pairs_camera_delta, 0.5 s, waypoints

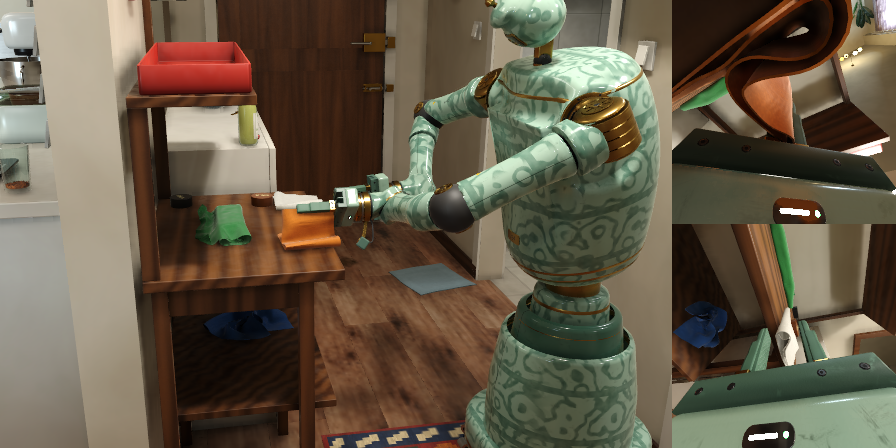R 18 -57 1828, -97 15 -16, -9 -94 -32, 40. L -77 -31 1586, -98 5 -17, 13 -41 -90, 3. Base. Camera 1324, 0 -95 -31

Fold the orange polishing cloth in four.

R: position x=+0 y=+0 z=+0 | L: position x=+1 y=-2 z=-9 rotation rx=-14.7 ry=+0.6 rz=-2.7 grip=-3 | base forward=+0 left=+0 turn_left=+0.0
